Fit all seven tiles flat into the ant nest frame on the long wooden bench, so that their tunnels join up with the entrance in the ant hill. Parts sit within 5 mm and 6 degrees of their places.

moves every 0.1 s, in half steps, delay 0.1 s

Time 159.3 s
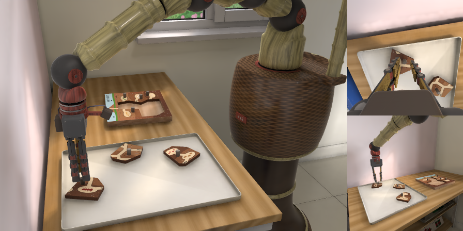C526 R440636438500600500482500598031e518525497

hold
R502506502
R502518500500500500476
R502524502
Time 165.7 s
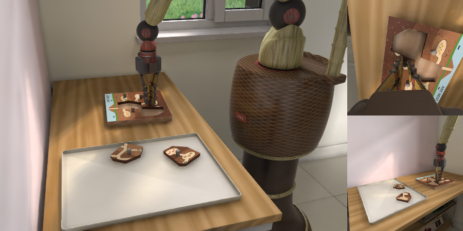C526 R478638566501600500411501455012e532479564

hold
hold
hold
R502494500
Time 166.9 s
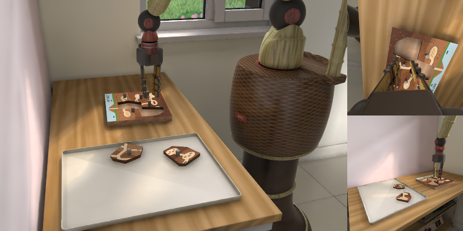C526 R481628558500600501413500451032e539471559

R534496400498486500500
R536496389498486500500
R539498385498484498500
R537498383498484500500
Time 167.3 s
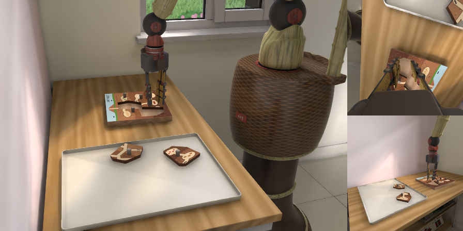C526 R487628536500600501418501443032e543470548

R537496383498484500500
R539496383498484500500
R537496383498484498500
R537498383498486498500
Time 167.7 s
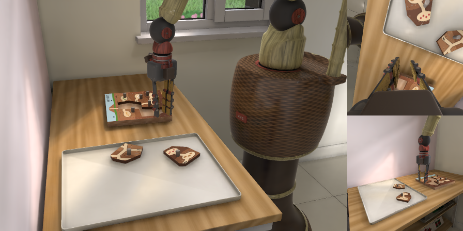C526 R495628513500600501425501434032e547470536

R535502383498486500500
R537508385498484500500
R536514391496486499500
R531520398496488499500
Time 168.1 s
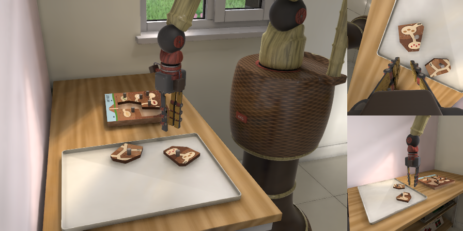C526 R501629493500600502431501427032e549472526

R526524417498490500500
R520522434498492500500
R514516455
R508512474
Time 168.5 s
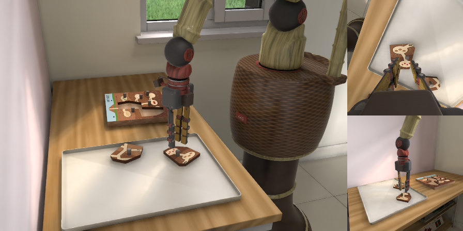C526 R506634476500600501436501423032e550477515

R502504490498498500500
hold
hold
hold
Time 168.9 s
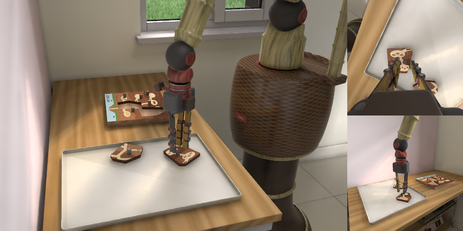C526 R506635474500600501437500423032e550478513

hold
hold
R501498506
hold
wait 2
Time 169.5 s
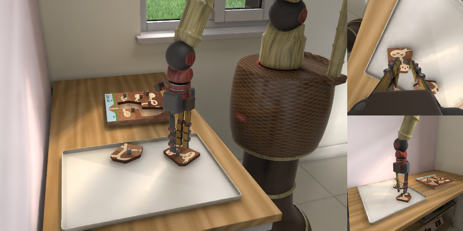C526 R506635474500600500437500423032e550478513

R500508502
R500518502498500500475
R500522502
R500516502
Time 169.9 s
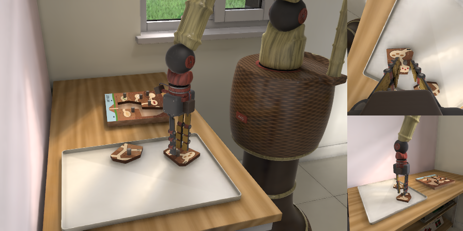C526 R506639474500600500437500423032e548480512

R500508502500500500500
hold
hold
R502496502500500500479
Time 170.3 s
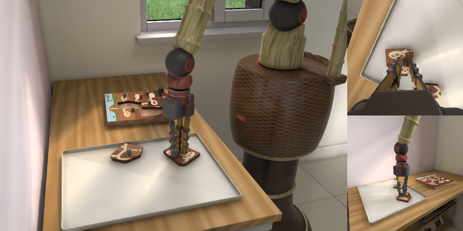C526 R506640474500600500437500423013e548481511

hold
hold
hold
hold
R500484502
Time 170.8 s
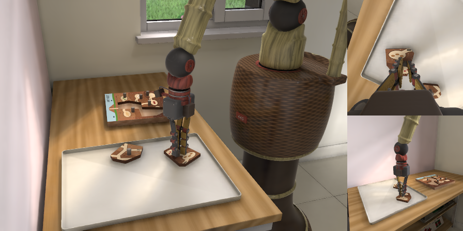C526 R506640474500600500437500423012e548481511

R501468504
R499446504500506500500
R499434508500512500500
R496438515500520500500
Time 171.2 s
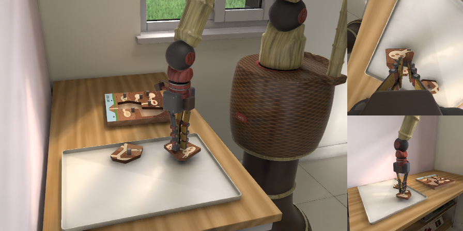C526 R506632474500600500434500425012e551476515

R495454523500528498500
R491476534500536498500
R486488543500542500500
R484496555500542500500
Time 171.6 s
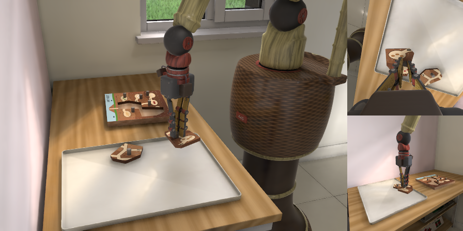C526 R504626480500600500418500443012e552472520

R483496561500542500500
R480496568500542500500
R480496570502542500500
R480496570502542500500
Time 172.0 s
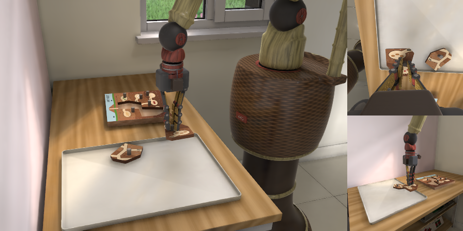C526 R500626493500600500405500469012e551470526

R480498570500542500500
R478498570500542500500
R478496570500542500500
R478496570502542500500
